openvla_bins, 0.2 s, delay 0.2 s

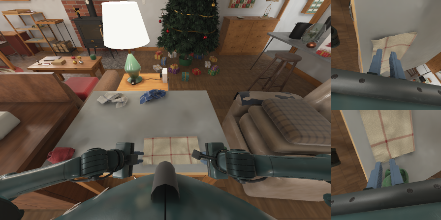R 159 198 505, -14 29 95, -1 -96 29, 18. L -106 198 507, 40 27 87, 0 -95 30, 18. Base. Head 0 45. Camera 1320, 0 -71 -71

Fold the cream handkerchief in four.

126 124 124 126 125 123 41 120 122 124 128 131 133 41 128 128 128 128 128
